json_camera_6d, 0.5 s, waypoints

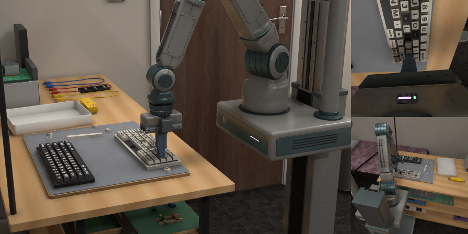R -42 104 1615, -1 95 30, 91 -12 40, 0. Base. Camera 646, 0 -95 -31
{"arm": {"position": [-0.042, 0.104, 1.615], "rotation": [-0.414, -0.278, 0.866, 0.910, -0.116, 0.398], "gripper": 0.000}, "base": [0.000, 0.000, 0.000]}

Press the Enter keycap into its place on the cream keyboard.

{"arm": {"position": [-0.043, 0.099, 1.613], "rotation": [-0.407, -0.281, 0.869, 0.913, -0.120, 0.389], "gripper": 0.000}, "base": [0.000, 0.000, 0.000]}
